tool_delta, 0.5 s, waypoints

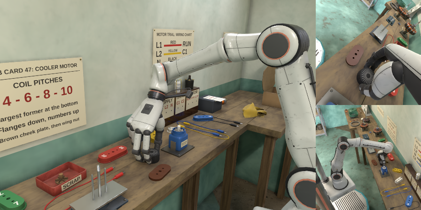R -13 421 798, 6 99 10, -52 12 -85, 49, tips 21 31 176, 34 101 178, 9 102 178, -14 57 90, -30 56 81. Camera 448, 1 29 96, 100 -2 0

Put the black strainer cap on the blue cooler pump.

R501493473500500498485t504542486i497477494m499478492r500501493l500502494
